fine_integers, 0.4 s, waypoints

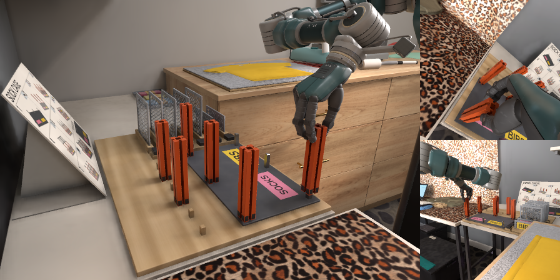R 527 -2 172, 0 0 -100, 100 -10 0, 20, tips 15 28 124, 24 64 125, 7 63 125, -10 43 56, -22 42 51. Base. Camera 1011 380 401, -48 -79 -39, -85 52 -1
52667,-220,17249,-23232,-21111,44,2029,1505,2811,12388,2393,6351,12523,665,6328,12497,-1002,4333,5571,-2185,4157,5121,0,0,0

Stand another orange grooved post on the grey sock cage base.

52667,-220,16249,-23229,-21108,40,614,1651,4704,11791,2256,5361,12223,600,5357,12106,-1033,4278,5582,-2132,4113,5164,62,-27,0
